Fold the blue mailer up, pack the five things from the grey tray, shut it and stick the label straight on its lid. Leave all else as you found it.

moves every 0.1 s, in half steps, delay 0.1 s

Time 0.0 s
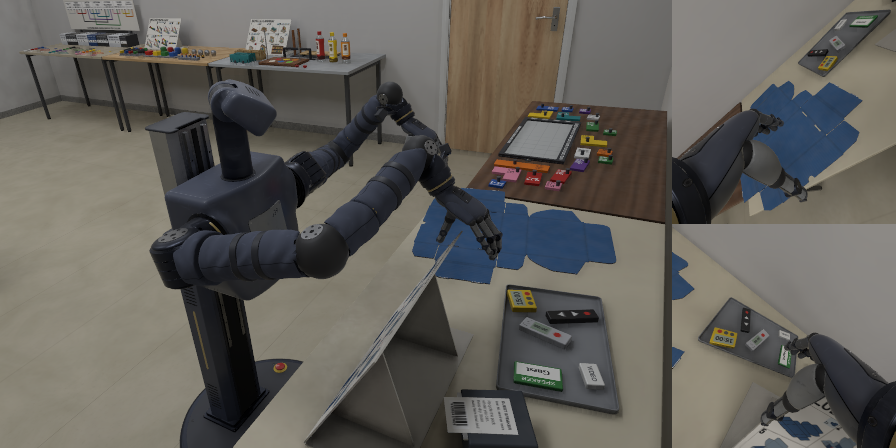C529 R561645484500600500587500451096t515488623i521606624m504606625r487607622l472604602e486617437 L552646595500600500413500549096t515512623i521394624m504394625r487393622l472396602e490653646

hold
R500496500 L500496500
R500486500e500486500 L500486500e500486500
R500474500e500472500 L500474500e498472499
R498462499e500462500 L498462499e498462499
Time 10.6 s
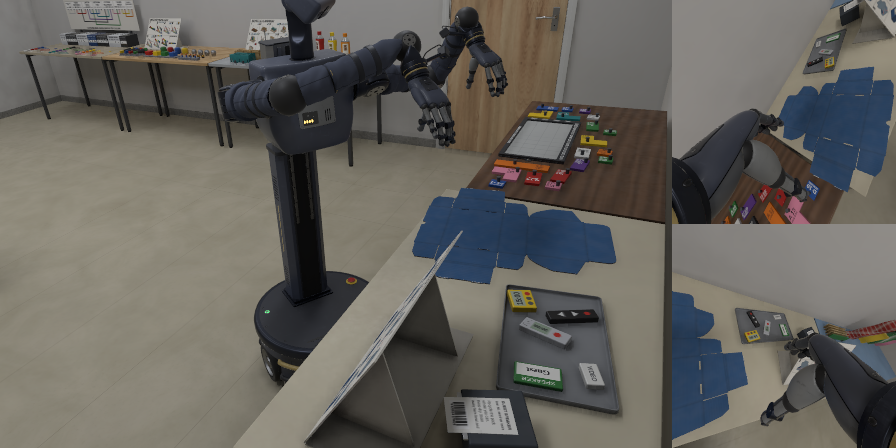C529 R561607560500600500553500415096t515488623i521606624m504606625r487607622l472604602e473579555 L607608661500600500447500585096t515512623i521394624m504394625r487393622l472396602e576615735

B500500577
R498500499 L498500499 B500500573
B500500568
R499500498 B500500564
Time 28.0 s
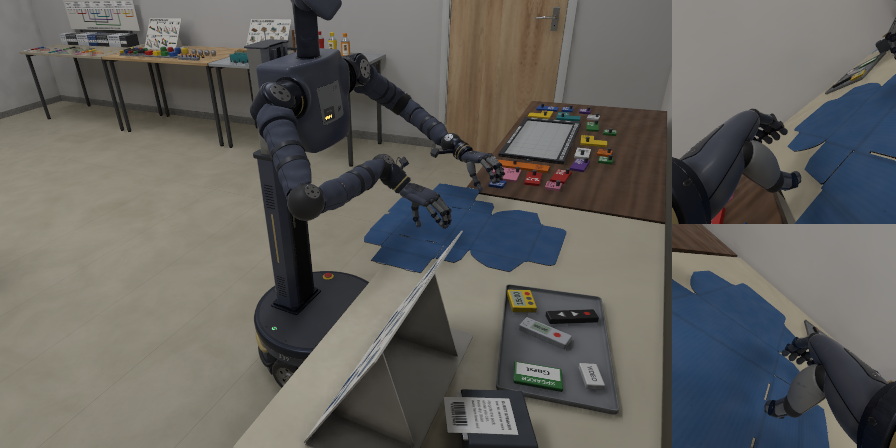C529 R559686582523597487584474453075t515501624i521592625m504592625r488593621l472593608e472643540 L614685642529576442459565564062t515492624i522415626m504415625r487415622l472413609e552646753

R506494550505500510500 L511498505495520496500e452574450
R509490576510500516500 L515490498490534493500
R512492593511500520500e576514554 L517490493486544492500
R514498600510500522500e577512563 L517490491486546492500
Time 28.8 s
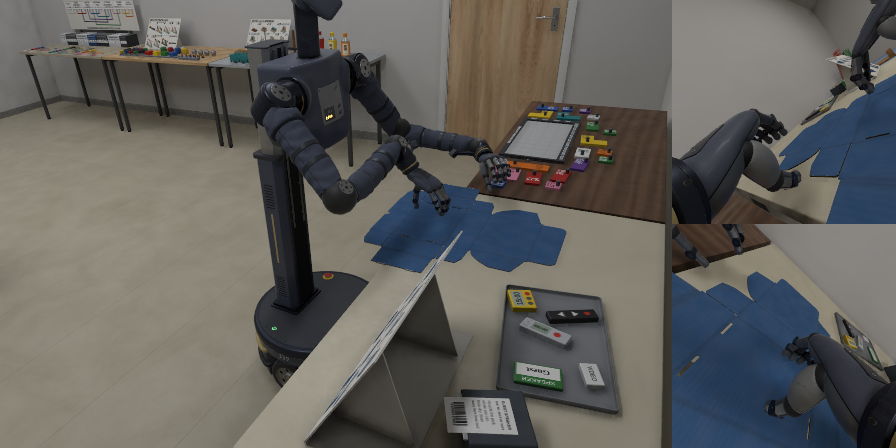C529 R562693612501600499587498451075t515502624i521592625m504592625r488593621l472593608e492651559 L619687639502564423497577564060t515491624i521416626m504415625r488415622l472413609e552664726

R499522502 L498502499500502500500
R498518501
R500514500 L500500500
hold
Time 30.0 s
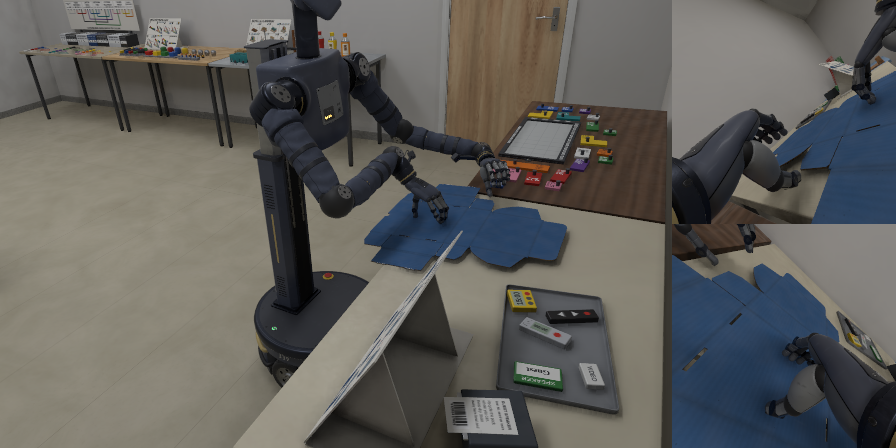C529 R562697613508600495587490451077t513500624i521592625m504592625r488593621l472593608e491653560 L618688639501564423499577564060t515491624i521416626m504415625r488415622l472413609e552664725

R496508501491500483500
R496508501490502484500t503504500e497504503 L501502498
R496510501490502484500i500497501m500499500
R498510499491500487500t502508501i500495501m500498500 L495502488
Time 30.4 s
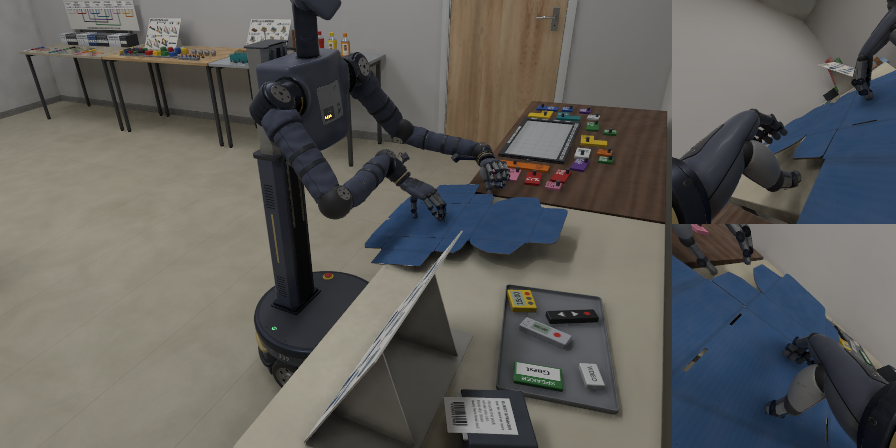C529 R561696613521597488584476452077t513500624i521592625m504592626r488593621l472593608e489654560 L618688638501564423500577564060t515491624i521416626m504415625r488415622l472413609e552664725

Rt502512501i500494500m500497499 L487502475
Rt502510501i500497500m500497500 L481502465
Rt502508501i501500500m500498500 L482500463
Rt502506500i500502500 L486494471
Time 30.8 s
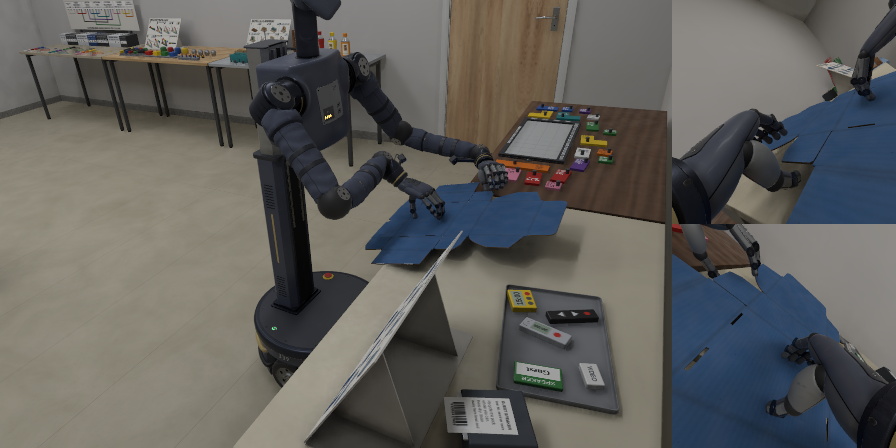C529 R561696613523596487584474452072t513502624i521587626m504590625r488593621l472593608e489655560 L615688633501564423500577564060t515491624i521416626m504415625r488415622l472413609e551665724

Rt502504500m500501500 L493488483
R504512495501502502500i500502500 L495482488
R506514495505500510500t502503501i500502500 L495480488502500501500
R508514494509500517500 L494482484504500501500
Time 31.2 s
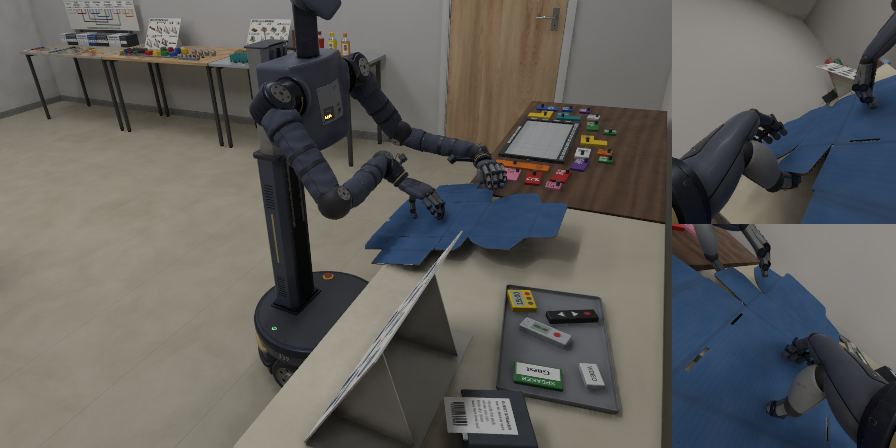C529 R561696613519598490585478452073t512502624i521589626m504590625r488593621l472593608e489655560 L612685629500565424500576565062t514492624i521416626m504415625r488415622l472413609e551665724

R509516492511500520500t503502501 L495484482506500500500t501498501
R506518493509500519500 L493486481506500500500t502498501
R506520495509502519500 L493486483508500500500
R504520495508502515500t502502500 L488484471510500501500
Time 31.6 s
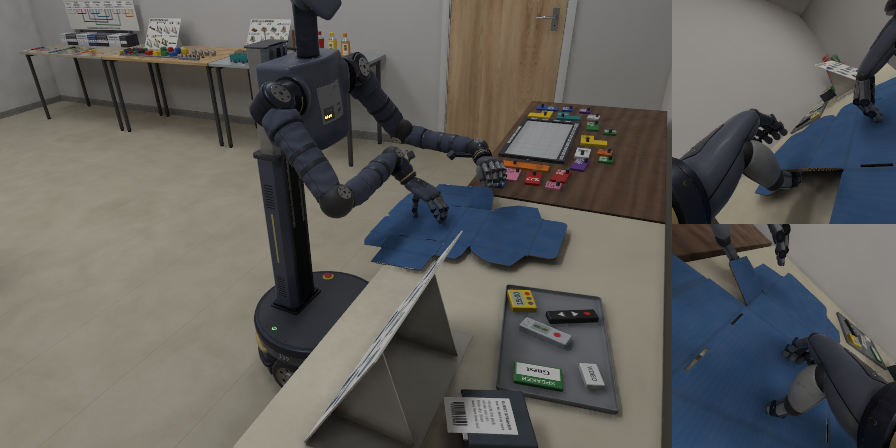C529 R562697613506600497587493451074t512501624i521590626m504590625r488593621l472593608e490654560 L611682626500568427500573568062t515492625i521416626m504415625r488415622l472413609e552664725

L480480454515500500500e519488499
R499516498500500500500i500501500 L473484444519500499500t501497500e523486492
L472494441519500499500
L472508441516500501500t501497499
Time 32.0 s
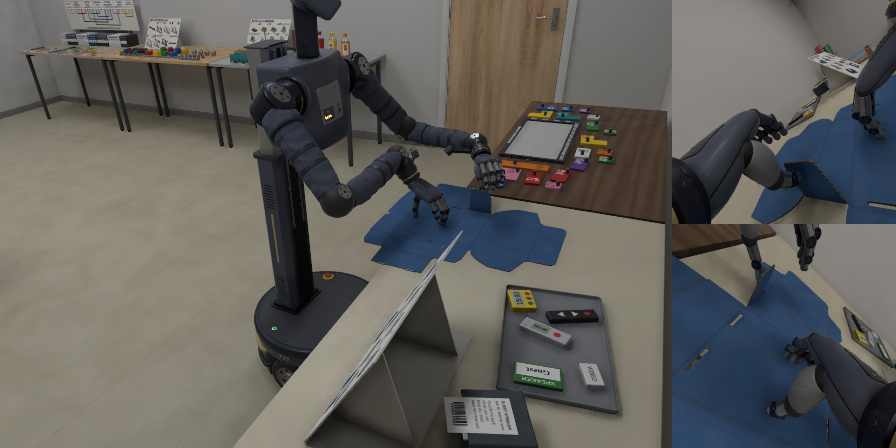C529 R563697613502600500587499451074t512500624i521590626m504589625r488593621l472593608e491653560 L606679616500576435500565576061t515492625i521416626m504415625r488415622l472413609e556661725

L473520444515500500500
L476532449513500500500
L480544456510500501500
L484542468508500500500
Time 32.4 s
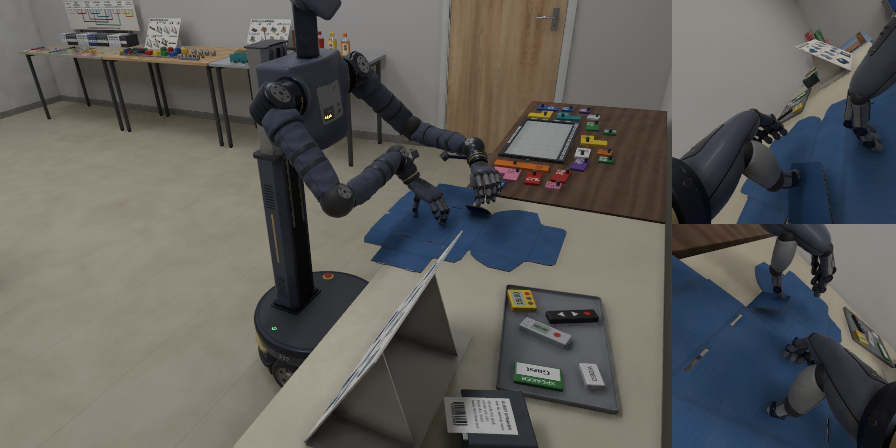C529 R563697613502600500587499451074t512500624i521590626m504590625r488593621l472593608e491653560 L600684605500583444500556583059t515490624i521416626m504415625r488415622l472413609e560660719

L491532481506500500500
L497520491
Lt500500501
L502504501t500501501
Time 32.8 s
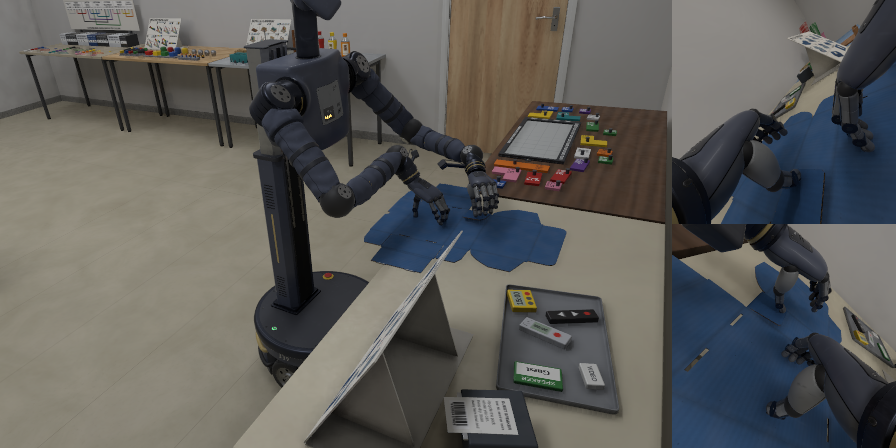C529 R563697613502600500587499451074t512501624i521590626m504590625r488593621l472593608e491653560 L598690601500585447500553585059t516489624i521416626m504415625r488415622l472413609e560661714

hold
Lt499502500
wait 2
L504504499t499503500
L504506499
hold
Lt498504500
hold
L504496501t498510499i500495500m500496500r500495500l501498500
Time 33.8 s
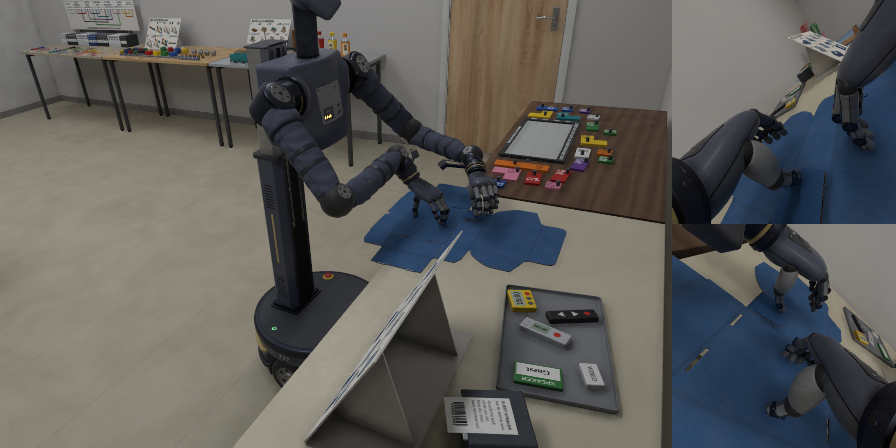C529 R562697613502600500587499451074t512501624i521590626m504590625r488593621l472593608e491653560 L598690601500585447500553585059t516489625i521416626m504415625r488415622l472413609e560661714

L508460509t498520499i500487500m500487500r500487500l500491498
L511422520500498500500t499524497i500483500m500480500r500479500l500486495
L507412538500494500500t500520496i500487499m500483500l500488495
L500426554502488501500t501506499i500492499l499491495
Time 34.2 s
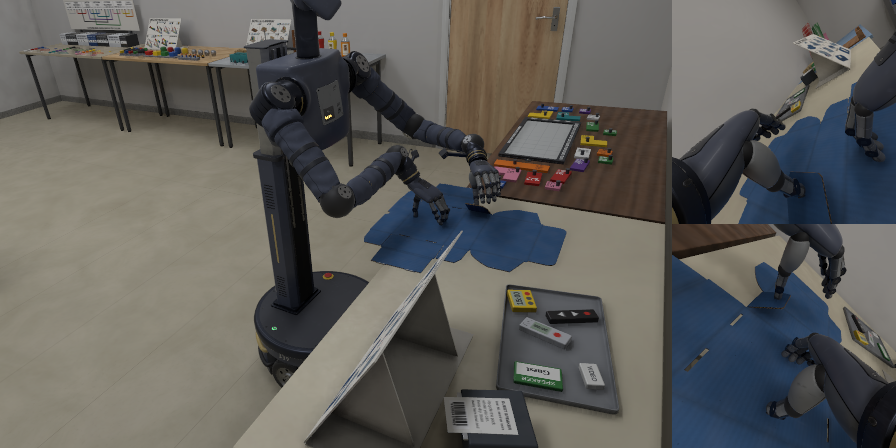C529 R563697613502600500587499451074t512500624i521590626m504590625r488593621l472593608e491653560 L600676606502585447498553585096t514514622i521398625m504396626r487395622l472400605e564655721

L492454575503480503500t501499501i500496499
R499510498 L484480589503474503500e471478598
R499494498e506492495 L478494596503472503500e452484598
R501480498498496499500t503506501i500496500m500498501r500491500l500492501 L474500594504472501500e431502584
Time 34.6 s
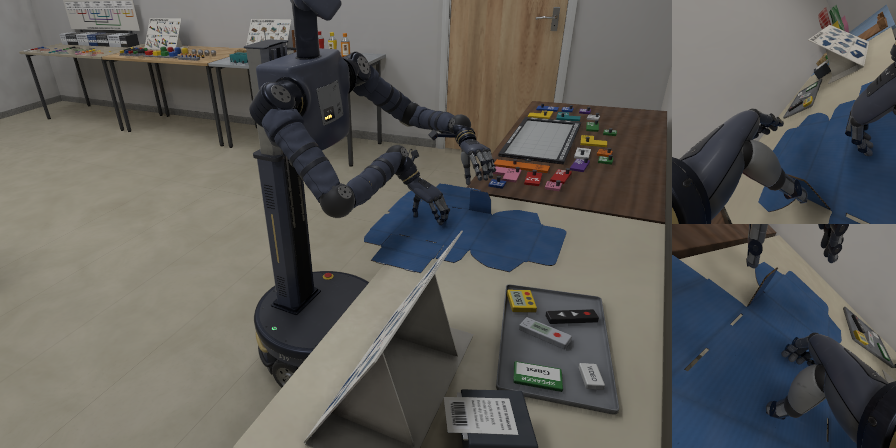C529 R562697613501600500587499451074t514502624i521591626m504591625r488593621l472593608e492653560 L597670625510586450482550584096t515513623i521394624m504393626r487393622l472399604e558650742

R505478497498474499500t502516501i500490500m500494500 L474502594506472502500e411520567
R504490499500454500500t502528498i500484499m500491499 L472504594506472502500e389540548
R505498497501446498500t500501500i500499500m500497500r500497500l500497500 L468506593506470502500e368552529
R505500497500444500500t499499500i500496500m500492501r500495500l500494500 L462512591504468501500e355550517
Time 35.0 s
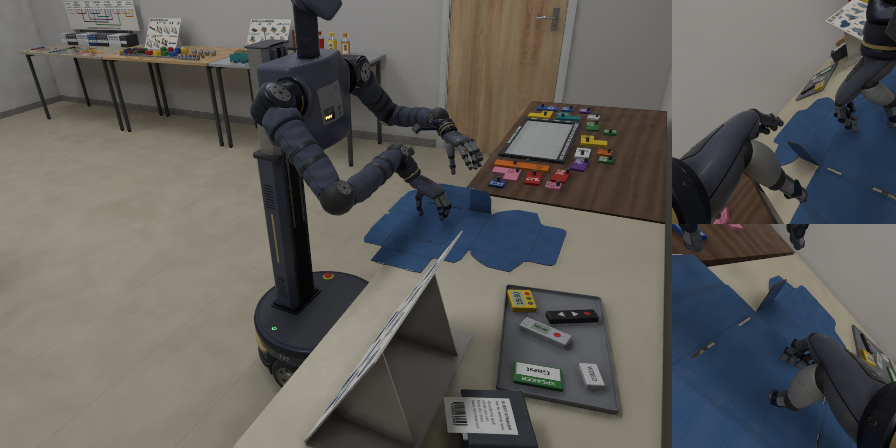C529 R563694612502600499597498477044t516522624i521578625m504583625r488584621l472585609e490647553 L591670646519588456464548580096t515513623i521394624m504393626r487393622l472399604e535657753

R506498500500444500500t499497500i500496500m500496500r500495500l500494500 L450520583502470501500e337548499
R508498500502444501500i500495500m500495500r500495500l500494500 L439528578502472501500e316542478
R507500498502444499500t500500499i500499500r500495500 L438534582501472498500e305520469
R507500498502444499500t501513498i500493499m500495499 L439540584499474498500e305490467
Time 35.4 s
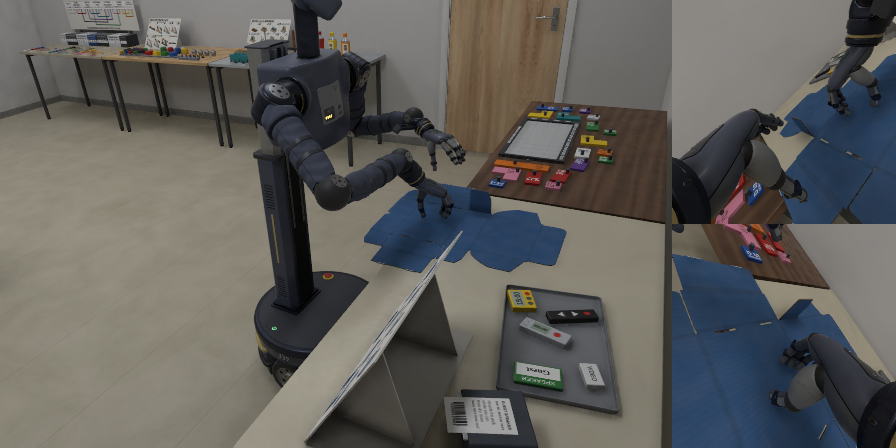C529 R565694612502600500598498520044t515518624i521576626m504578625r488577621l472577609e488639545 L579675664529588461447548570096t515513623i521394624m504393626r487393622l472399604e497665751

R506500500500444500500t500501500i500498500m500496500 L435544579495478496500e321462471
R509498498500446500500t501507499i500495499 L426544559493482494500e348430492
R509500498502446501500t500495501i500503500 L402548506490488491500e379414506
R507500498502446501500i500502500 L385546459486494485500e433410536
